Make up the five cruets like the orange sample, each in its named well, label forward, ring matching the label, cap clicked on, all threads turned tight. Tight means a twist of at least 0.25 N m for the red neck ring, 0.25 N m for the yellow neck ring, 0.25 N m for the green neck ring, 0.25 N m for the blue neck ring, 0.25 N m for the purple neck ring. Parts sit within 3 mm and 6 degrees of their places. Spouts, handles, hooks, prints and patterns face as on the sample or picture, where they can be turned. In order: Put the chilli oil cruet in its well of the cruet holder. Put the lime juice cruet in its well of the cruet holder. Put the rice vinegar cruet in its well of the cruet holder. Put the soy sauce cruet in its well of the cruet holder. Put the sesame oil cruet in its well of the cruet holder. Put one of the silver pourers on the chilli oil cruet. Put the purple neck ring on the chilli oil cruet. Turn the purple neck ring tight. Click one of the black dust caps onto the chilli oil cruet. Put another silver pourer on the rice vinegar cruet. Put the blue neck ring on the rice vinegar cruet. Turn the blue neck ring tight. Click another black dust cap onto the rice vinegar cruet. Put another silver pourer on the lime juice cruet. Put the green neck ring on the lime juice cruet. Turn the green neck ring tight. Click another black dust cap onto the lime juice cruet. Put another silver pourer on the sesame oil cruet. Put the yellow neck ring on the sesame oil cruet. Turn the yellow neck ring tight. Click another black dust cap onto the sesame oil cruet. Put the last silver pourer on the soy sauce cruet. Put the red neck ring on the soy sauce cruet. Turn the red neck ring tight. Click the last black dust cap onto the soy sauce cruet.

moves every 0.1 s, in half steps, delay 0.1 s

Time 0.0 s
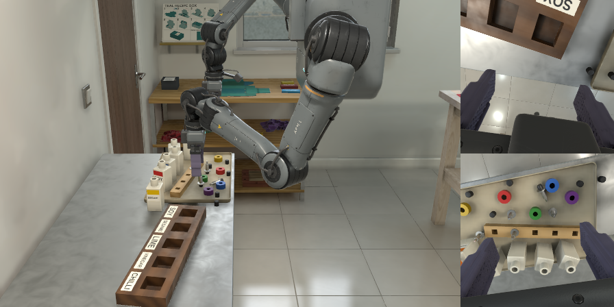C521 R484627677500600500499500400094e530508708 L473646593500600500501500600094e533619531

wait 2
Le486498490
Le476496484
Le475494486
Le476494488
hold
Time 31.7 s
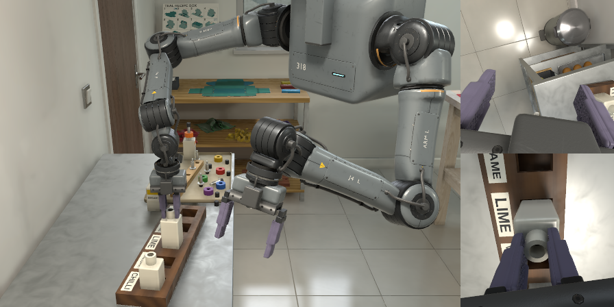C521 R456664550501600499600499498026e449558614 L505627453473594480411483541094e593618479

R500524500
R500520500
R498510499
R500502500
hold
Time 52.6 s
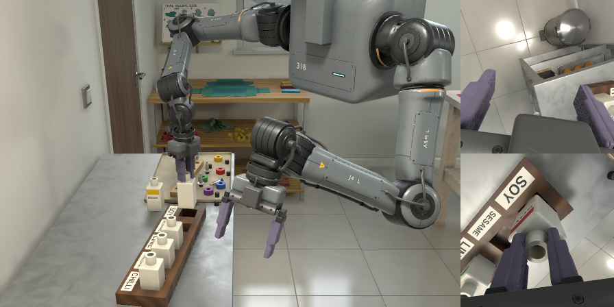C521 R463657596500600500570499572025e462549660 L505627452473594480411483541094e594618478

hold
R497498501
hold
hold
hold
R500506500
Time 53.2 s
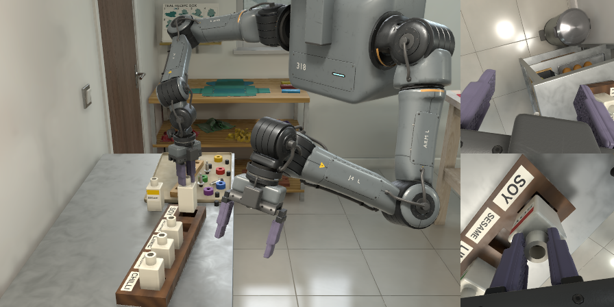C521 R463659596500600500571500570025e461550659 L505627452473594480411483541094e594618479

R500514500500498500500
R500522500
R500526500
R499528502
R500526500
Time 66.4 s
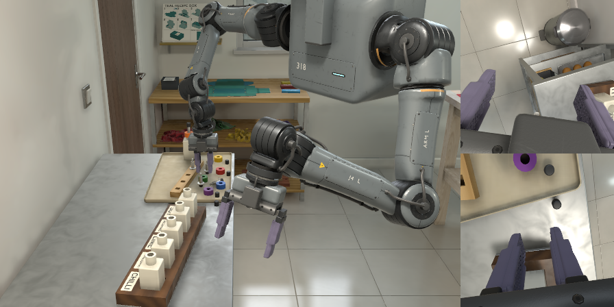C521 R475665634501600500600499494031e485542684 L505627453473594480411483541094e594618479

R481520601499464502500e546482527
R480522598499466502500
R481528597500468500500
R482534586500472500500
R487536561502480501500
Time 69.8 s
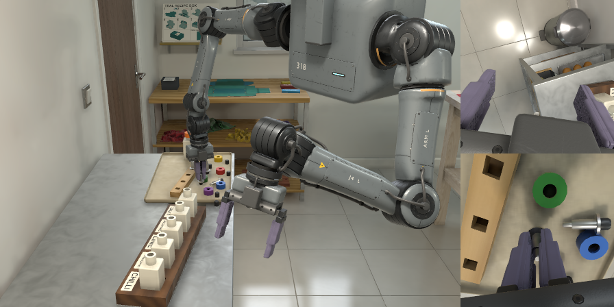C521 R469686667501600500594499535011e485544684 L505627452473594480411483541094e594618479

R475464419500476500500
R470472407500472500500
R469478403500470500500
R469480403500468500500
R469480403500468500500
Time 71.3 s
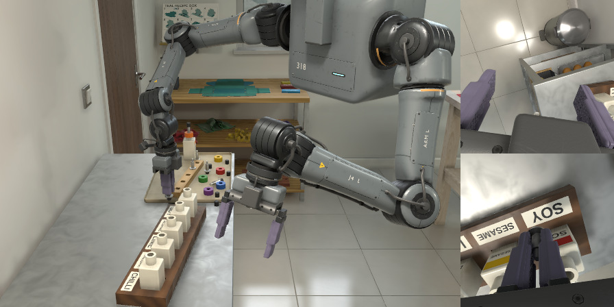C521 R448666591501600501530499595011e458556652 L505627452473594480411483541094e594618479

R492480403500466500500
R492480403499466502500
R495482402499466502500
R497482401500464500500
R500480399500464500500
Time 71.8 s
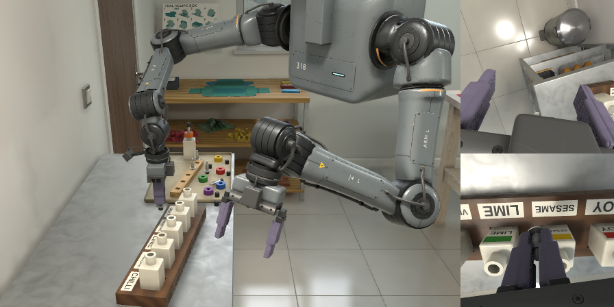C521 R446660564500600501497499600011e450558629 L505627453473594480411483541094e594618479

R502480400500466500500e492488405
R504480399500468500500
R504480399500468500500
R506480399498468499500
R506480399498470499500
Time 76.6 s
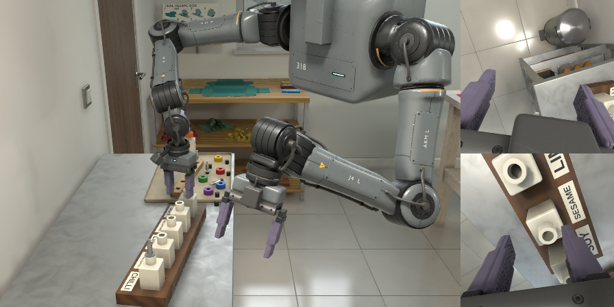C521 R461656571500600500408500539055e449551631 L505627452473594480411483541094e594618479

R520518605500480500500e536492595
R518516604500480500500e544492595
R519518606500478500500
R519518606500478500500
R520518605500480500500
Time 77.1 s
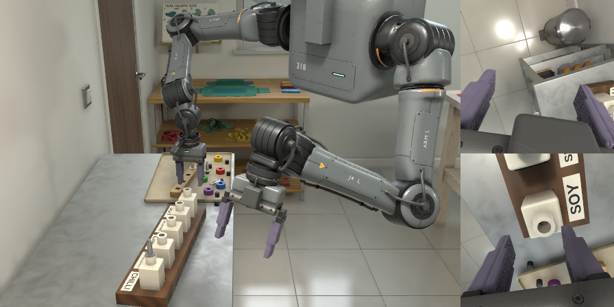C521 R467661601499600500402499520055e461549659 L505627453473594480411483541094e594618479

R520518605500480500500
R519518606500480500500
R519520606500480500500
R520524605500482500500
R520534598500482500500e548478534
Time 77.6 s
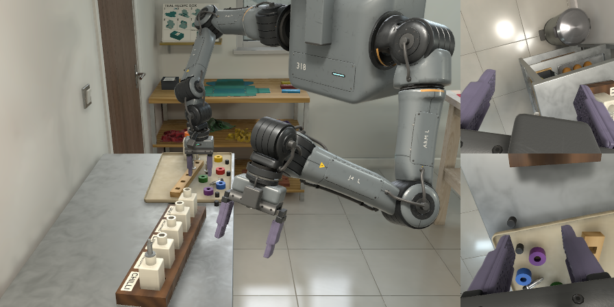C521 R472666630500600500400500501055e482545682 L505627453473594480411483541094e594618479

R519546594502482501500e524482516
R515560580500482500500e494496498
R510570562500486500500e472514483
R506564535500490500500
R504550514500494500500
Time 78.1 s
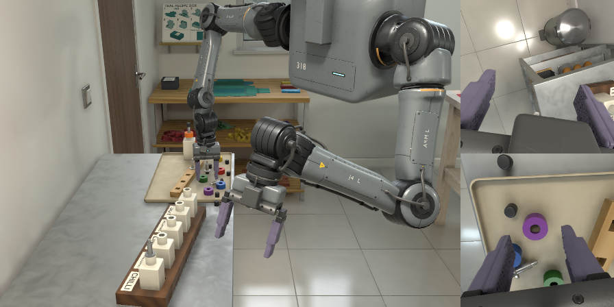C521 R476682652500600500401500486055e486543685 L505627453473594480411483541094e594617479

R501528503
R500508500
hold
hold
R501512498
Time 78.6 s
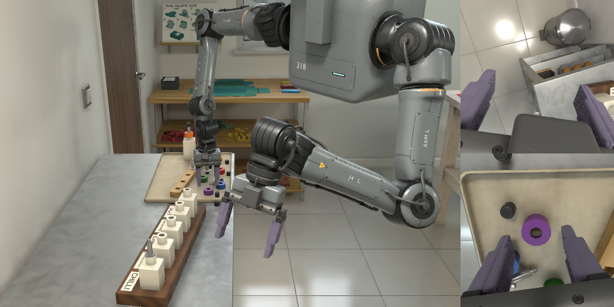C521 R477687653500600500401500484055e482547681 L505627453473594480411483541094e594617479

R502524501
R502528501
R500526500
R500522500
R500518500e497514495
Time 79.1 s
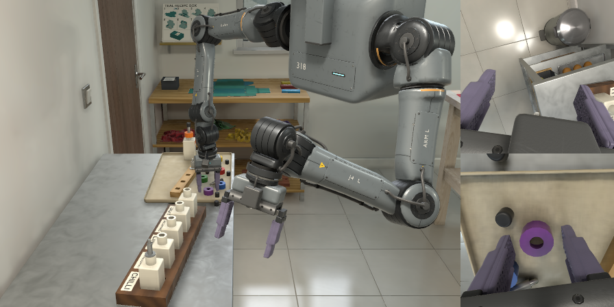C521 R477693653500600500401500484055e478551678 L505627453473594480411483541094e594617479

R500510500
R502504501500498500500
hold
R500500500500500500460
R502500501500500500460
R500500500500500500460
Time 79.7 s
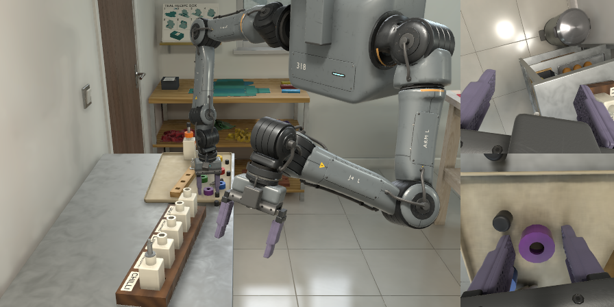C521 R477695653500600500401500484055e478553677 L505627453473594480411483541094e594618479

hold
R500498500500500500460
R500500500500500500461
R500500500
hold
hold
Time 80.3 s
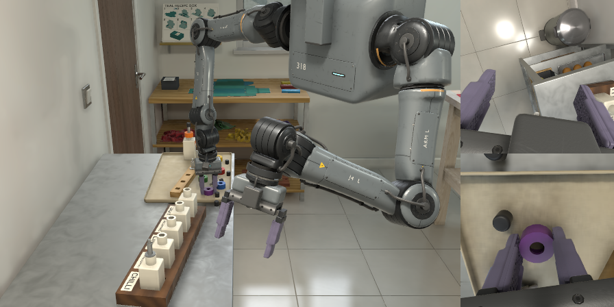C521 R477695653500600500401500484036e478553677 L505627452473594480411483541094e594618479

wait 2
R500482500
R501460498500498500500
R500438487500496500500
R498424472500492500500
R499422449500490500500
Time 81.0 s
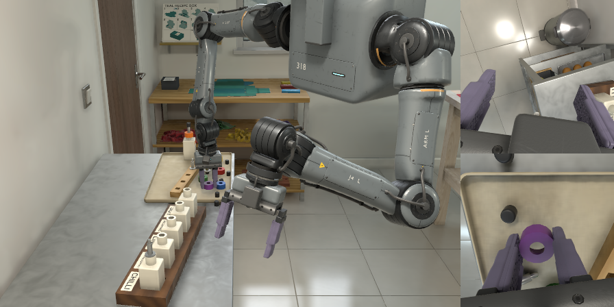C521 R477687652500600500402500482036e482547681 L505627453473594480411483541094e594618479

R500430431500490500500
R499442414500488500500
R499452403500488500500
R500464398500488500500
R501472396501488498500
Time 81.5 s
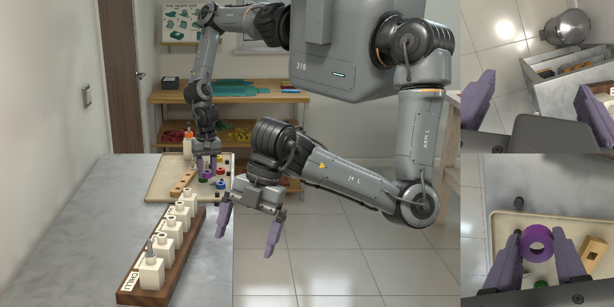C521 R477669632499600500404499472036e483543683 L505627453473594480411483541094e594618479

R500476393501486498500
R498476393500486500500
R495476394500486500500e433538419
R493478393500486500500
R489476394500486500500
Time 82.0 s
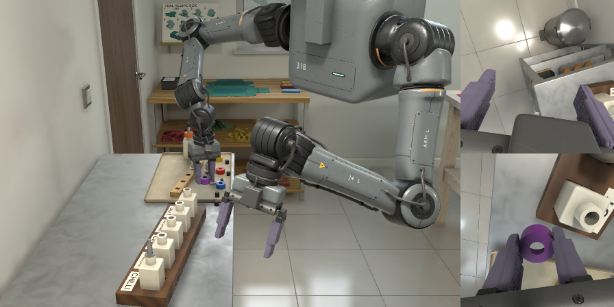C521 R477661602500600500409500460036e467554666 L505627453473594480411483541094e594618478

R488476396500486500500
R484476395500486500500
R480478395500486500500e460506393
R478476395500486500500e461482389
R475476398500486500500e466460387
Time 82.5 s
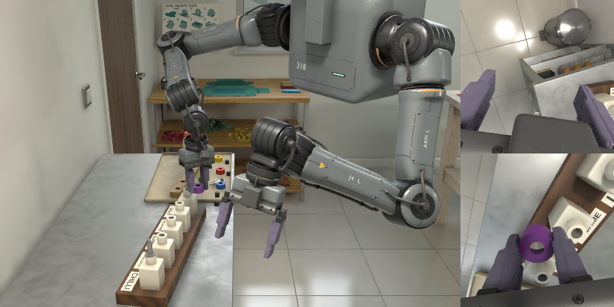C521 R473655572500600500415500447036e453560638 L505627453473594480411483541094e594618478

R471476399500486500500e476460394
R466476400500486500500e487464402
R466476400500488500500e495472408
R462476400500488500500e501478415
R461478402498486499500e506482418
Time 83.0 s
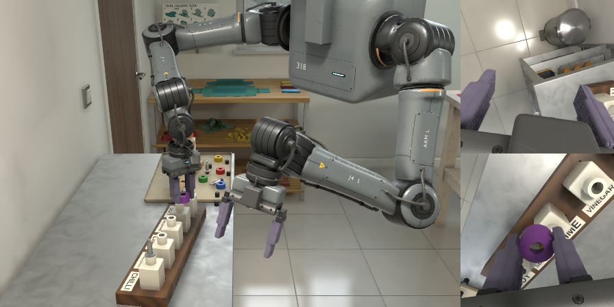C521 R464648544500600500423500437036e447550609 L505627453473594480411483541094e594617479

R459478402497486501500
R459480402499488502500
R461486402500490500500e526480403
R464502407500490500500e534482404
R465518418499490502500
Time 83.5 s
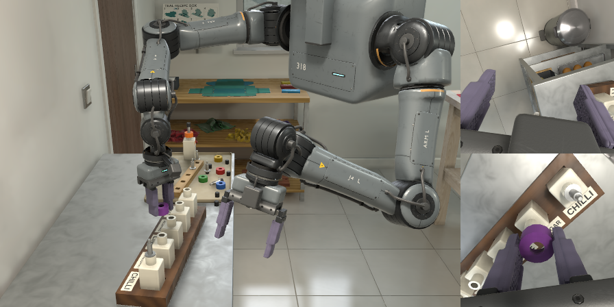C521 R454643516500600500431500428036e452546584 L505627452473594480411483541094e594618478

R477532447499494502500
R491538476
R495526494
R498510499498498499500
hold
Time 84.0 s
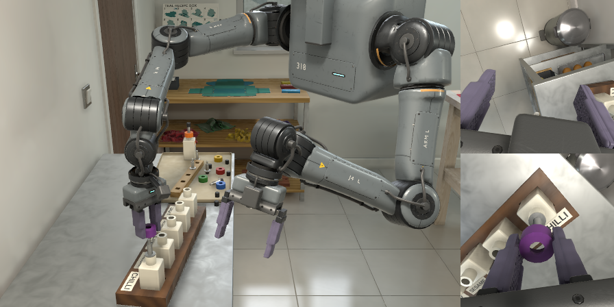C521 R449649503499600500434500425036e459549569 L505627453473594480411483541094e594618478

R499500502500500500500
R500502500
R500508500
R500514500
R502522501
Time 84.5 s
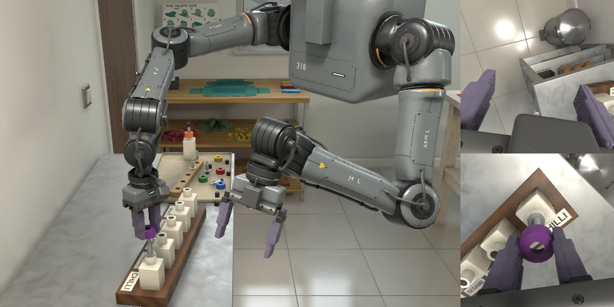C521 R448650503500600500435500424036e459549569 L505627452473594480411483541094e594618479

R502530501
R500534500
R500534500
R500534500
R500532500
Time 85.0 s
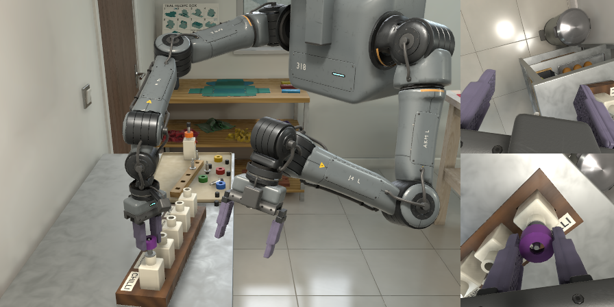C521 R448658503500600500435500424036e461554567 L505627453473594480411483541094e594618479

R498528499
R500524500
R500514500
R502514501
hold
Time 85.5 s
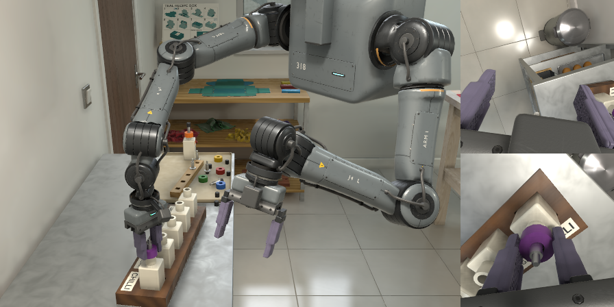C521 R448664503500600500435500424036e463558566 L505627453473594480411483541094e594618479

hold
R502492501
R502468501
R498450499
R498446499
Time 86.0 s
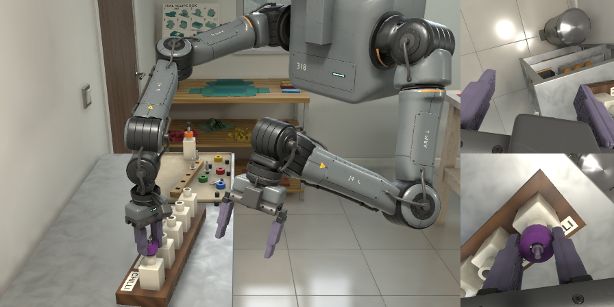C521 R449659503499600499435499424036e462556567 L505627453473594480411483541094e594618479

R500452500
R500462500
R499478502
hold
hold
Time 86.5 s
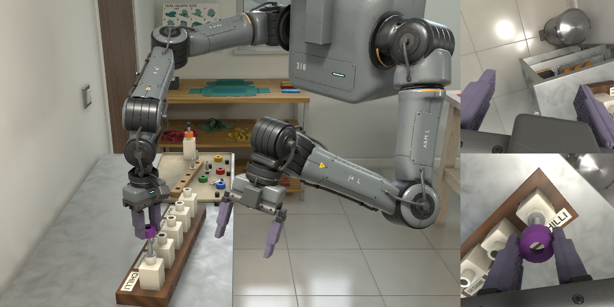C521 R448650504500600500435499424036e459549569 L505627452473594480411483541094e594618479

hold
R502508501
R502516501
R502524501
R500530500
R500534500
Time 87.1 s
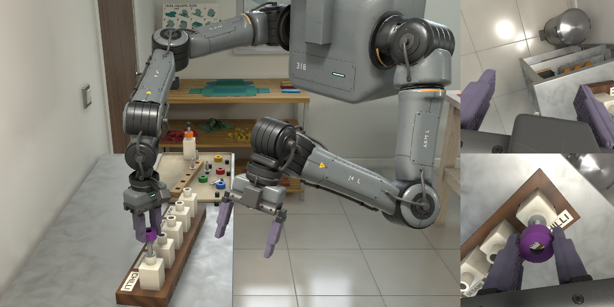C521 R449653504500600500435499424036e460551569 L505627453473594480411483541094e594618479

R500534500
R500534500
R500532500
R500528500
R500524500
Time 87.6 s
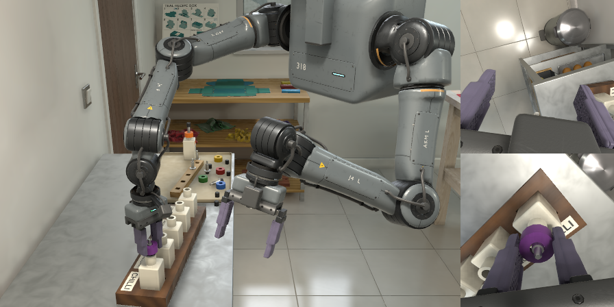C521 R449662504500600500435500424036e462556567 L505627453473594480411483541094e594618478

R500514500
hold
hold
R500504500500516500500
R500506500500538500500
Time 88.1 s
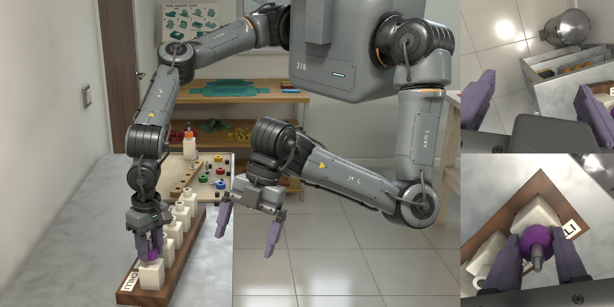C521 R449665504500600500435499424036e463559566 L505627453473594480411483541094e594618478

R499504502500564500500
R499504502500588500500
R499504502500600500500
R499504502500602500500
R500504500500602500500
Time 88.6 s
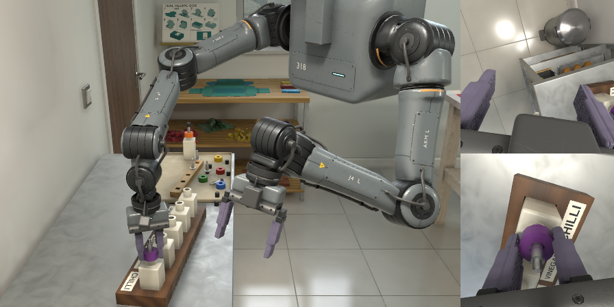C521 R449666504500600500402500480036e464563567 L505627452473594480411483541094e594618479

R497504501500602500500
R497504501500602500500
R497502501499602502500
R497502501499602502500
R497502501500602500500
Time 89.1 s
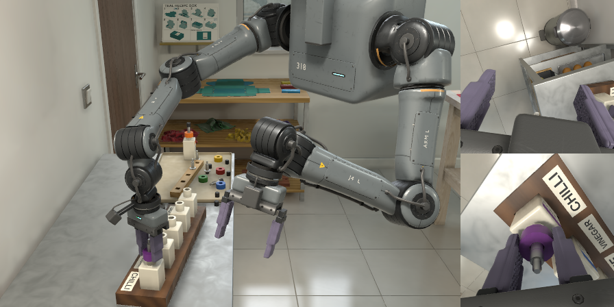C521 R449666504500600501428500569036e465569569 L505627452473594480411483541094e594618479

R497502501500602500500
R497502501501602503500
R497502501501602503500
R497502501500602500500
R497502503500600500500
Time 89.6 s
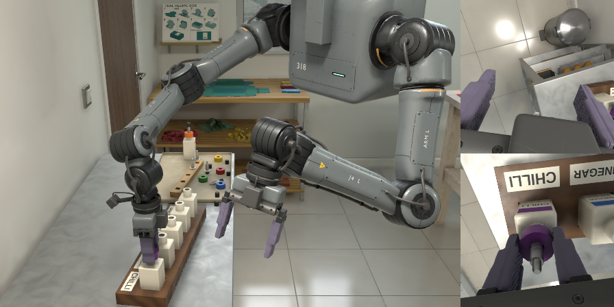C521 R449666503500600501517499598036e467574570 L505627452473594480411483541094e594618479

R497502501500600500500
R497502501502600501500
R497502501501600503500
R499500502501600503500
R499500502500602500500
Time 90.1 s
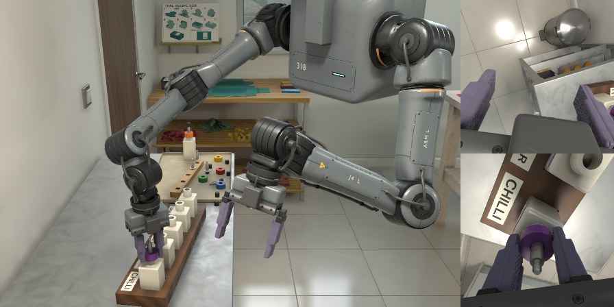C521 R449666503501600500591499542036e469578571 L505627452473594480411483541094e594618479

R497500501500602500500
R497500501500600500500
R499500502502600501500
R500500500502600501500
R500500500500600500500
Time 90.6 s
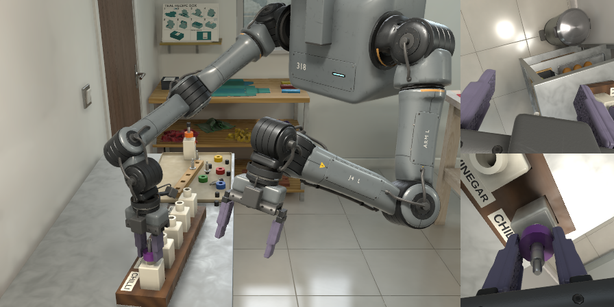C521 R449666504501600499585499448036e471583572 L505627452473594480411483541094e594618479

R499500502500598500500
R499498502500586500500
R500498500502568501512
R500498500502540501500
hold
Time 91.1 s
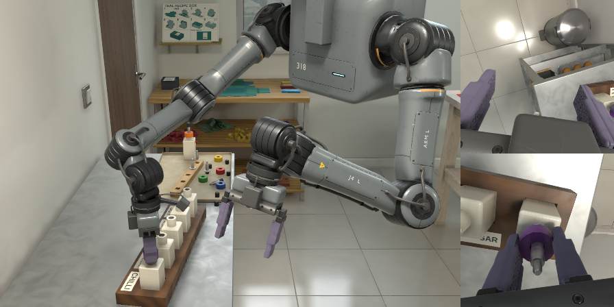C521 R449666504500600499518499402036e473587572 L505627453473594480411483541094e594618479

hold
hold
R500500500
R500502500500496500500
R500500500500484500500
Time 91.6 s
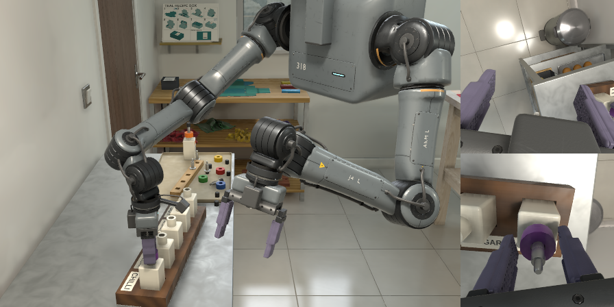C521 R449666504500600500512500401048e474587572 L505627453473594480411483541094e594618479

R500498500500464500500
R500498500500432500500
R500500500501406498500
R500500500501396498500
R500500500500392500500
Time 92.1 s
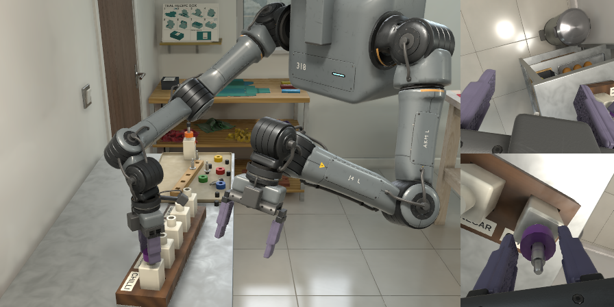C521 R449666504500600500558500419048e472585572 L505627453473594480411483541094e594618479

R500500500500392500500
R500500500500392500500
R500500500500392500500
R500500500500392500500
R500498500500392500500
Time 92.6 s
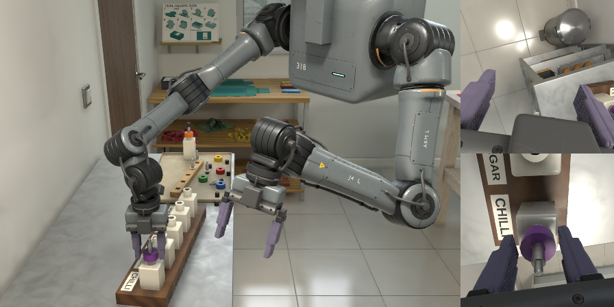C521 R449666504500600500600500509048e470580571 L505627453473594480411483541094e594618479

R500500500500392500500
R500500500500394500500
R500500500500392500500
R500500500500392500500e491476495
R500500500500392500500
